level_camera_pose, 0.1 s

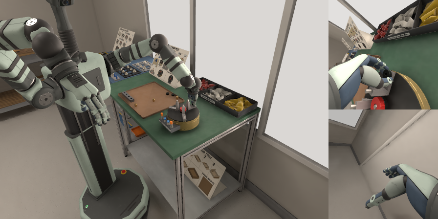R -215 304 474, 0 100 0, 81 0 -59, 81, tips 13 -10 103, 18 89 104, 3 89 105, -11 90 102. L 130 654 1062, 0 100 0, 4 0 -100, 20, tips 13 -22 105, 20 -55 105, 5 -54 106, -9 -34 55. Base. Camera 762, -4 54 84, 100 7 0
R446576369500600500581500441081t500500500i500500500m500500500r500500500 L532664515500600500504500400020t500500500i500500500m500500500r500500500 B500500500

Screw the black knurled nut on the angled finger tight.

L533663516500600500465500406002t502477491i498510496m500510495r500500498
